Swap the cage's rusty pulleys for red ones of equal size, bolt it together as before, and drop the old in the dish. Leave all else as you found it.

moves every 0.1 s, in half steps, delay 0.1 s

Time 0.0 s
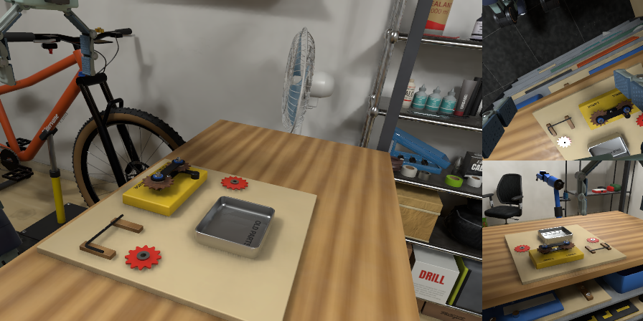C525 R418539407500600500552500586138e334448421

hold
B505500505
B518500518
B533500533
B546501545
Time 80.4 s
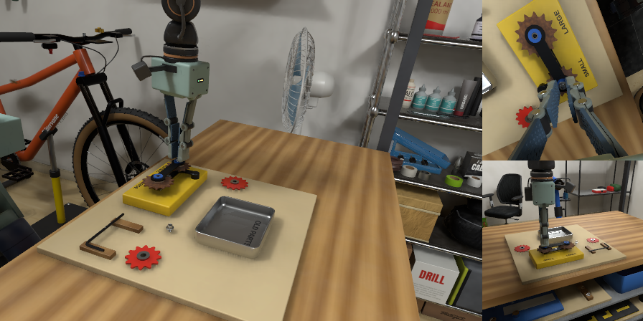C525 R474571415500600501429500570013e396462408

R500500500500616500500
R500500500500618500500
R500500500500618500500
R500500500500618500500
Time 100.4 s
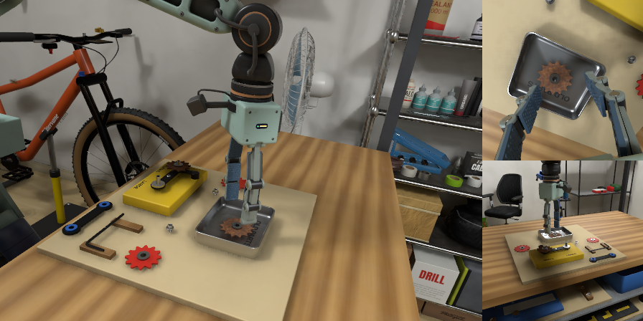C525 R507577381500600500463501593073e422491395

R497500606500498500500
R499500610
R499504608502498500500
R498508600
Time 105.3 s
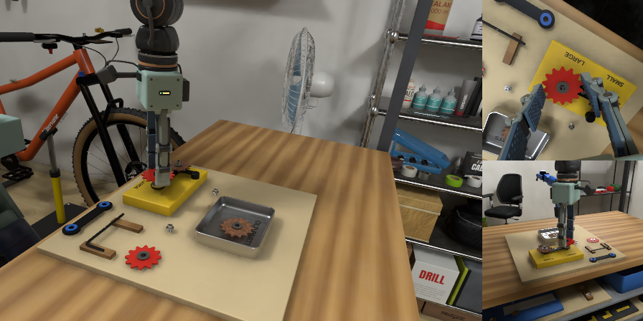C525 R468573396500600500458500591057e392460405

hold
hold
R500508500
R500514500
R500514500
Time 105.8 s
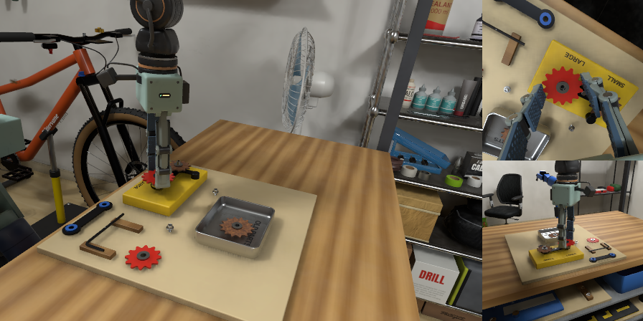C525 R468575396500600500458500591057e393460405

R500510500
hold
R500502500500500500511
hold
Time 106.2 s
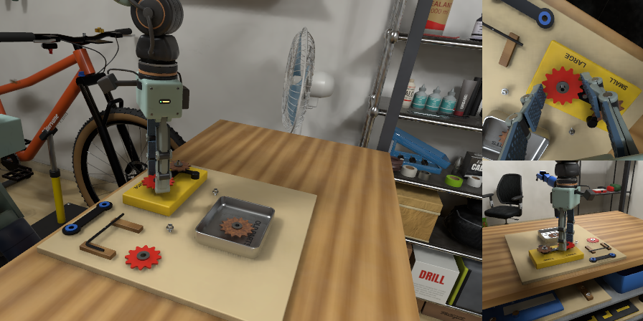C525 R468576396500600500458500591057e394460405

hold
hold
R500496500
R502482500
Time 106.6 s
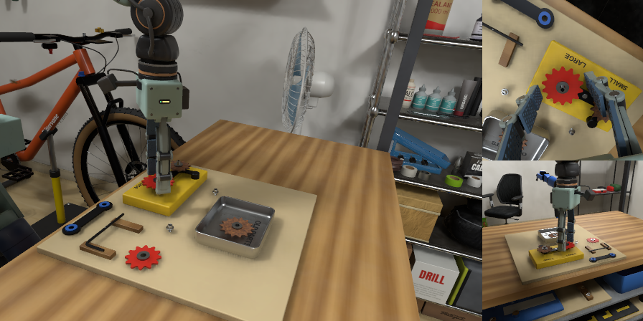C525 R468576396500600500458500591069e394460405

R503468506
R508470523
R514480544500500500497
R522490563
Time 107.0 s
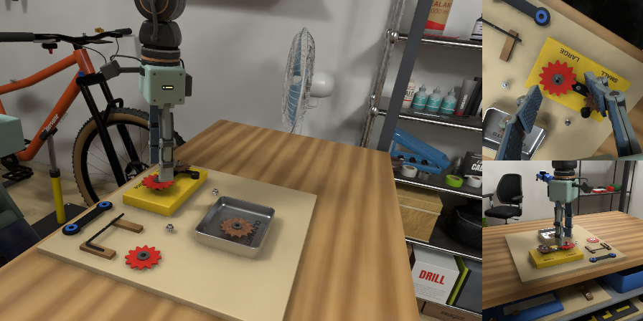C525 R469571399500600500458500591069e392459406

R526496575
R523500565
R514502542
R506500519
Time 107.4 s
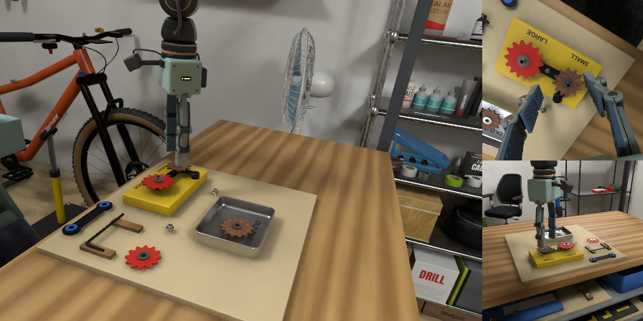C525 R474570413500600500458500591066e395461411

R501500506
hold
hold
R500514498
R498528500
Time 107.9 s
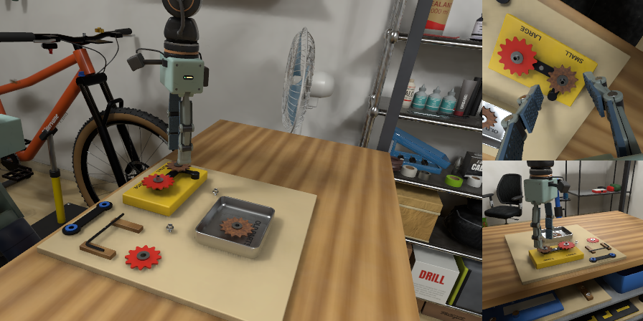C525 R475570415500600500458500591066e396462411

R498532500
R500526500
hold
R500504500
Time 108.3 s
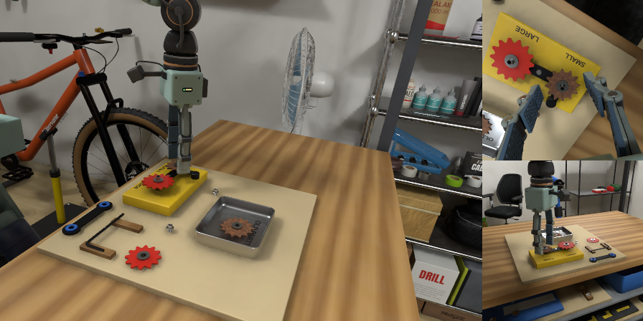C525 R474576415500600500458500591066e398463411

R500500500500500500472
hold
hold
hold
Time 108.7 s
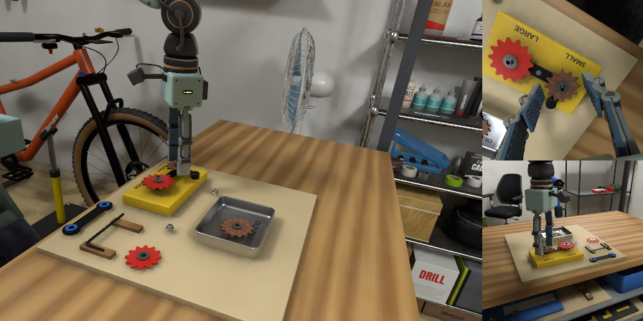C525 R474576415500600500458500591051e398463411

hold
hold
hold
hold
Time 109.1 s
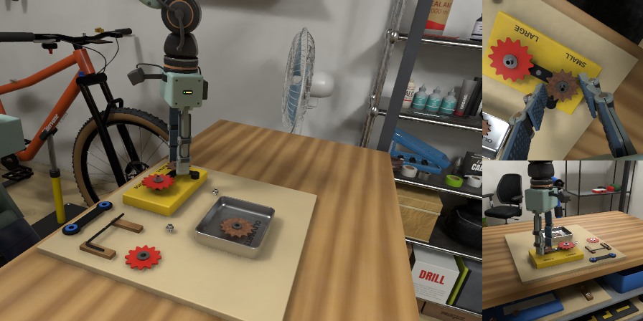C525 R474576415500600500458500591050e398463411

R500498500
R500486500
R500472498
R505468492
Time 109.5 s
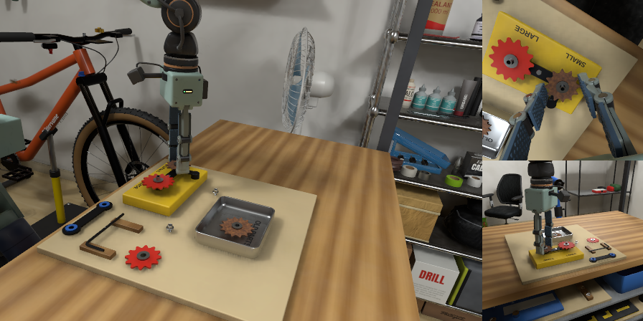C525 R474575415500600500458500591050e398463411

R516474482
R532486461
R548496443
R562502426
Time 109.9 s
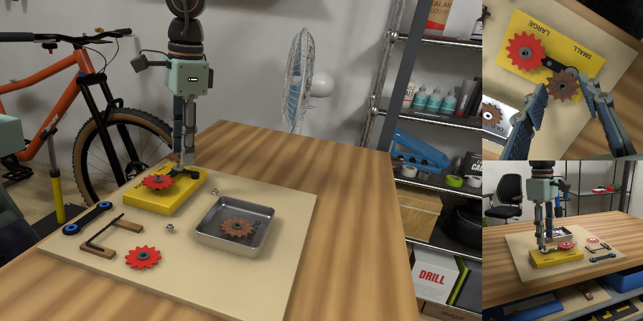C525 R478570410500600500458500591050e398463410

R569504417
R569510415
R569520417
R566526422
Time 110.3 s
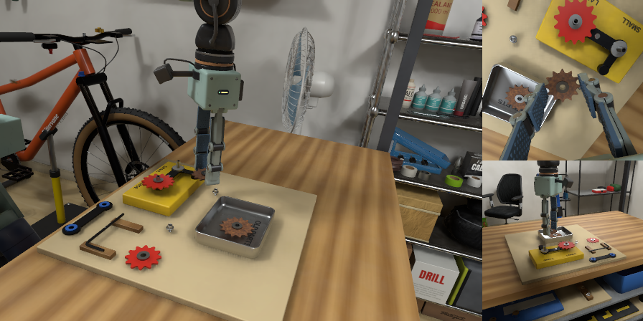C525 R493571393499600501458499591050e410474402

R560526430
R544520448
R528512467
R514506485
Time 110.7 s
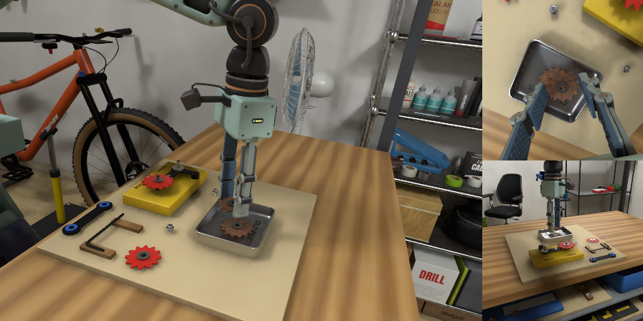C525 R505576378499600501458499591050e421490395

R504500496
hold
hold
R502514502
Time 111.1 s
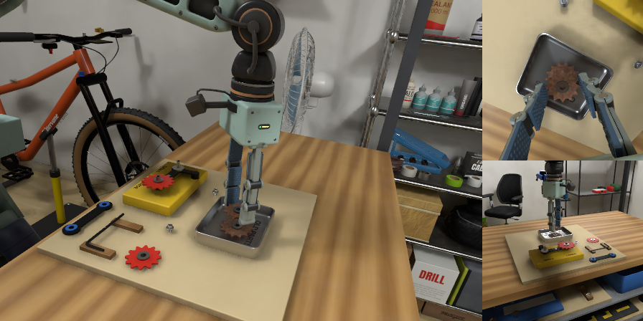C525 R507577376500600500458500591050e422492394

R502526502
R502530502
R500522500
R500512500
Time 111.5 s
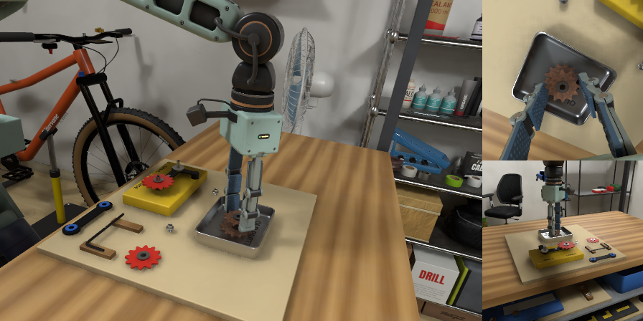C525 R507581376500600500458500591050e423493394

R500504500500500500510
R500500500500500500509
hold
hold
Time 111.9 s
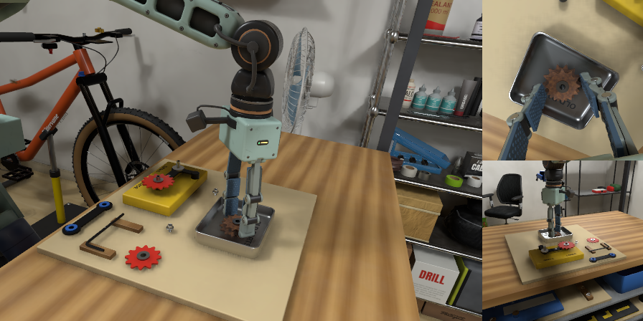C525 R507583376500600500458500591059e423494394

R500496500
R500480500
R498464500
R490466495500502500500
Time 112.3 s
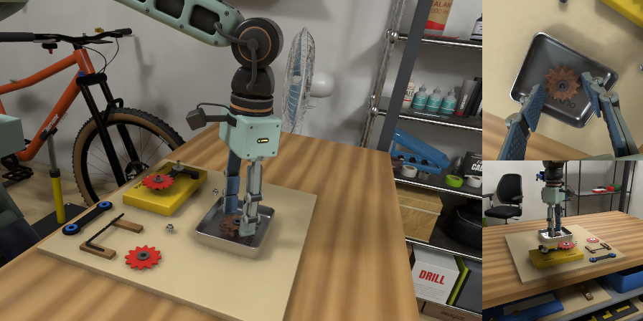C525 R507581376500600500458500591059e423493394

R477478486500506500510
R453490467500512500500
R429500452500516500500
R411504443500520500500
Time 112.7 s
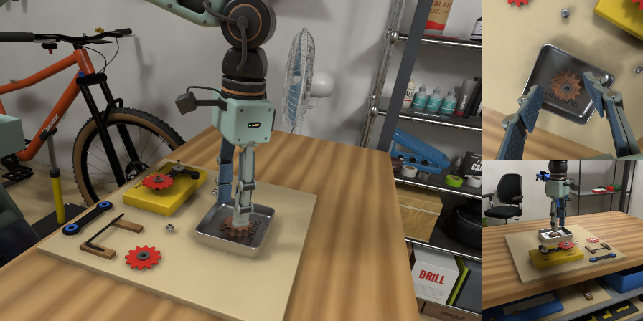C525 R502576373500600500462500593069e418486393

R406506440500522500500
R408508440500520500500
R417510445500518502500
R436510459500516502500
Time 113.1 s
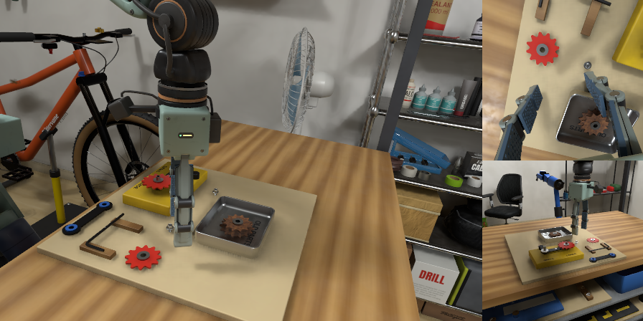C525 R482577360501600500477500597069e406473389

R461508474500510502500
R481504488500504502500
hold
hold
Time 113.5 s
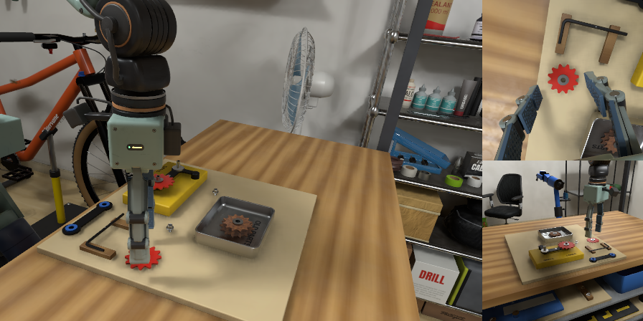C525 R472579353500600500485500599069e401470387

R502516502500500500496e510504505
R500530502
R500534502
R500526500
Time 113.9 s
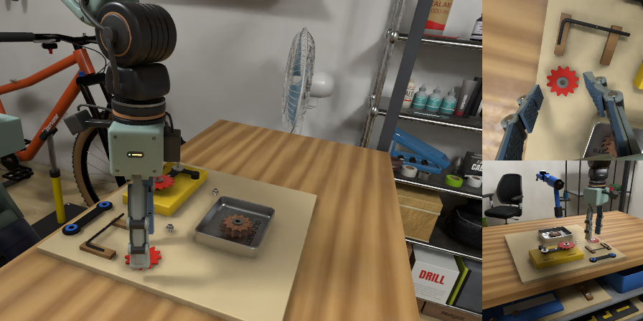C525 R472582354500600500485500599065e402470388

R500516500
hold
hold
R500500500500500500472
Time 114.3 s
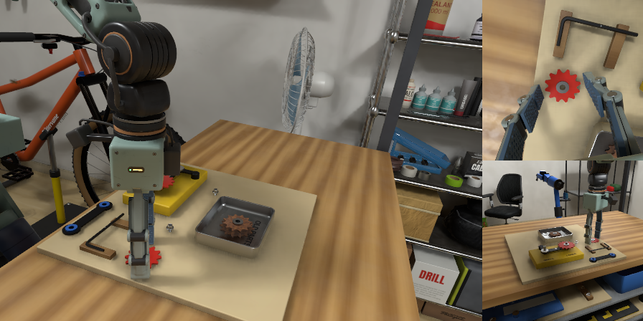C525 R472586353500600500485500599065e404472387

hold
hold
hold
R500500500
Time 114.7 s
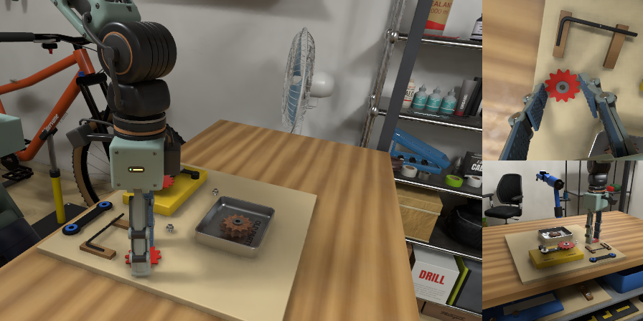C525 R472586354500600500485500599052e404472387

hold
hold
hold
R500496500
